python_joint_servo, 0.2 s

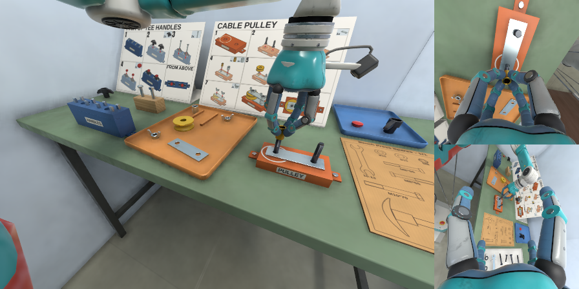R joints 3 69 30 136 128 -67 60, 297 -252 317, 24 88 -40, 97 -24 4, 126, tips 0 -73 123, 72 0 123, 0 72 123, -72 0 123. L joints 73 37 -66 101 -101 93 -36, 436 103 81, 0 0 -100, -38 -93 0, 10, tips 0 12 123, 12 0 123, 0 -12 123, -12 0 123. Torso joints 412. Base. Head 35 34. Camera 149 51 222, 68 48 -56, 57 -82 0
right.servo_j([0.044, 1.208, 0.525, 2.375, 2.239, -1.163, 1.042])
right.gripper.move(0.126)
right.move_thumb(0.000, -0.073, 0.123)
right.move_index(0.072, 0.000, 0.123)
right.move_middle(0.000, 0.072, 0.123)
right.move_ring(-0.072, 0.000, 0.123)
left.servo_j([1.282, 0.642, -1.151, 1.759, -1.757, 1.627, -0.627])
left.gripper.move(0.010)
left.move_thumb(0.000, 0.012, 0.123)
left.move_index(0.012, 0.000, 0.123)
left.move_middle(0.000, -0.012, 0.123)
left.move_ring(-0.012, 0.000, 0.123)
torso.move(0.412)
base.move(0.000, 0.000, 0.000)
head.move(0.611, 0.596)

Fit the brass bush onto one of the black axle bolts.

left.servo_j([1.261, 0.634, -1.169, 1.751, -1.782, 1.605, -0.633])
left.gripper.move(0.000)
left.move_thumb(0.000, 0.003, 0.118)
left.move_index(-0.001, 0.000, 0.116)
left.move_middle(0.000, 0.002, 0.116)
left.move_ring(0.001, 0.000, 0.116)
